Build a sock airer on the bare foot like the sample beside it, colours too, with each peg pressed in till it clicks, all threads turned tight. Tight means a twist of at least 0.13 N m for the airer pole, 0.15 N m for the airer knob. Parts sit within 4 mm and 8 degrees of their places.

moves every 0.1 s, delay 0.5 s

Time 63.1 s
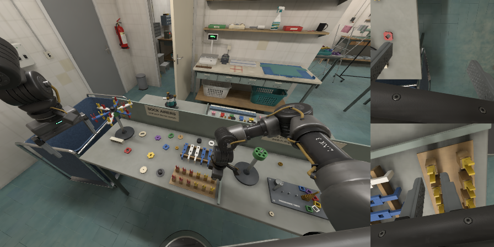C543 R540670325500600500469500405024e593571330 L402591322500600500448500414110e364508275

R500510500500499500500
R500507500500499500476
hold
hold
R500500500
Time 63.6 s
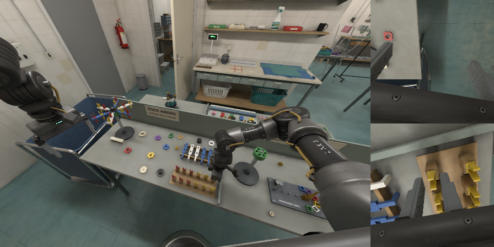C543 R541676325500600500469500405024e593576329 L402591322500600500448500414110e364508275

hold
hold
R500499500
R500493500
R500484500e500487503
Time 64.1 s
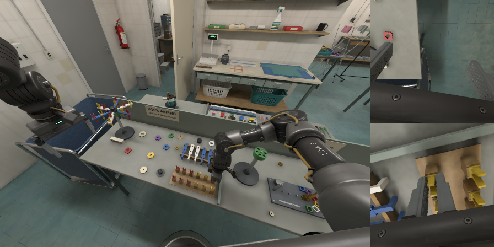C543 R541678325500600500469500405008e593577329 L402591322500600500448500414110e364508275

R500473500e501477505
R501467502500497500500
R505472517500483500500
R510482533500467500500
R514492543500458500500
R515499547500454500500e502484501
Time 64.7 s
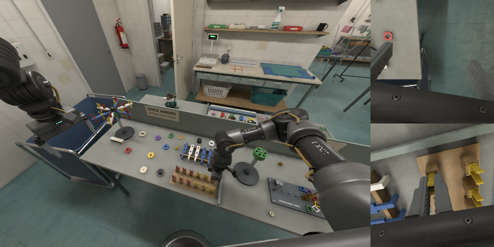C543 R541674325500600500469500405008e593572330 L402591322500600500448500414110e364508275

R516502548500453500500
R515501547501453500500
R514501546501453500500
R513502545501454500500
R512502539501460500500
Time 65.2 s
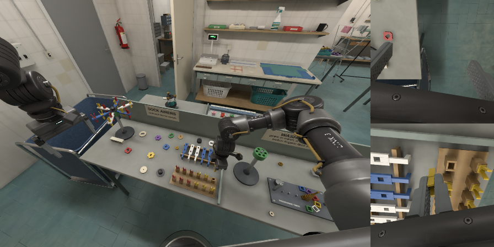C543 R545664339500600500516500401008e596562330 L402591322500600500448500414110e364508276

R510502531501468500500
R507505520501479500500
R503508510500489500500e494509501
R501508503500496499500e497509499
R500505500
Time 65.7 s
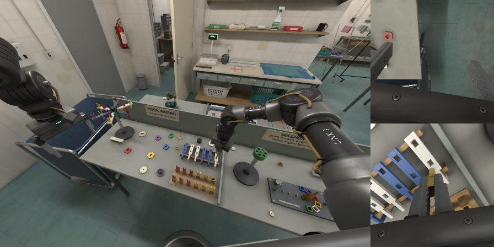C543 R553665363500600500584500445008e591558332 L402591322500600500448500414110e364508275

hold
hold
R500500500
hold
hold
